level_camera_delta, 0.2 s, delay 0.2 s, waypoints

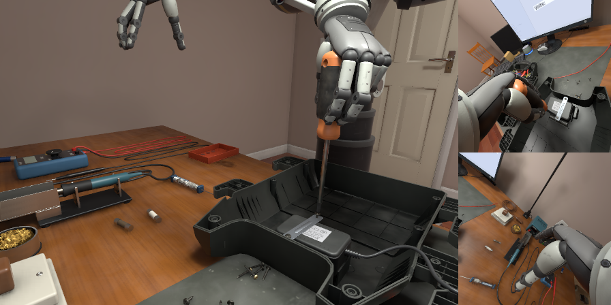R -127 -28 537, 0 100 0, -77 0 -63, 81, tips 13 -10 103, 18 89 104, 3 90 105, -11 90 102, -24 88 86. L 120 59 342, -15 99 3, -19 -6 98, 20, tips 12 -23 104, 20 -54 104, 5 -56 104, -9 -36 47, -18 -35 43. Camera 254, 0 30 95, 100 -1 0

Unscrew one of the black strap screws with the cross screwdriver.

R500502500500500500500 L498500500500598499485t503479493i499507498m500507497r500500500l501501500
